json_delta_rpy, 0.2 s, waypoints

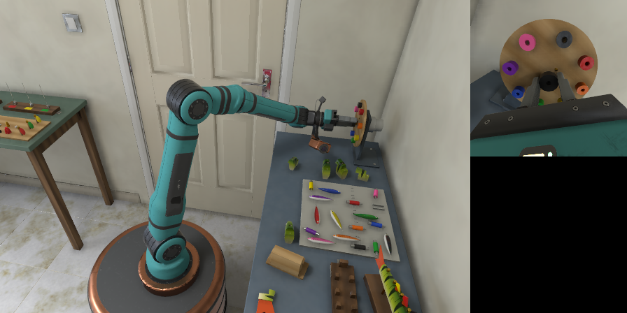R 739 497 170, 100 3 1, 1 -58 81, 34. Base. Camera 518 -733 875, -18 77 -61, 97 22 0

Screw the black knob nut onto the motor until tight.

{"arm": {"position": {"x": 0.3, "y": -0.3, "z": 0.3}, "rotation": {"roll": -0.1, "pitch": 0.1, "yaw": 0.0}, "grip": 0.44}, "base": {"forward": -0.1, "left": 0.0, "turn_left": 0.0}}
